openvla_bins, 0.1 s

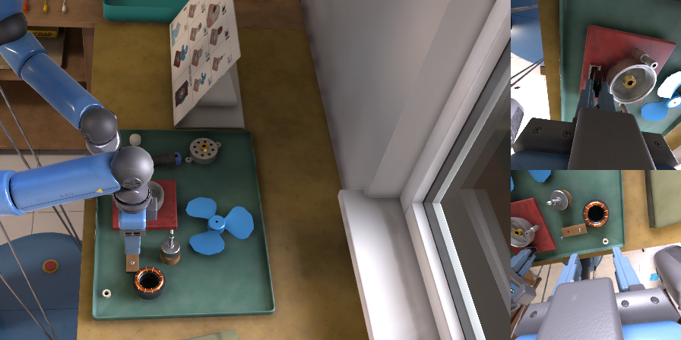R -248 135 1404, -13 63 77, 10 78 -62, 50. L -319 54 1627, 5 66 75, 99 -11 4, 10. Base. Camera 1399, 13 -62 -77

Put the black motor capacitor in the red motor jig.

128 128 128 128 128 128 137 127 129 129 128 128 128 0 128 128 128
